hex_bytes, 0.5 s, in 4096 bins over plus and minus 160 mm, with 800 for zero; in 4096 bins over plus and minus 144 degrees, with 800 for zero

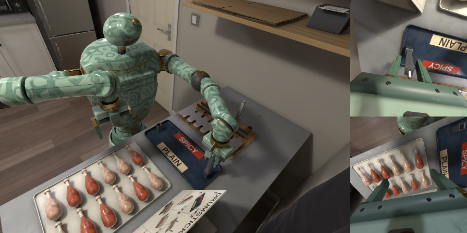R -201 517 467, 0 100 0, 83 0 56, 110. L 189 626 410, -2 100 -2, -65 0 76, 39. Base. Camera 754, 4 68 73, 100 -6 0

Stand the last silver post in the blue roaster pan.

8008008008008008000007A58037A980080080097F800800800
